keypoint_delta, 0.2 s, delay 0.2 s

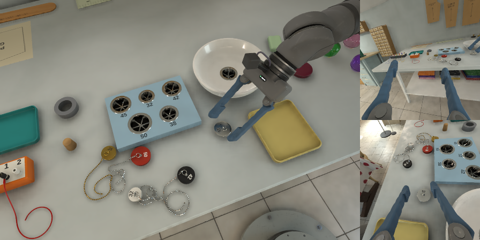R 86 524 293, -61 70 -38, -53 0 85, 61. L -76 425 -199, -56 7 82, 79 35 51, 124. Camera 572, -4 86 50, 100 4 0

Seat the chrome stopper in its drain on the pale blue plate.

R503502503491495501495494503 L500500500
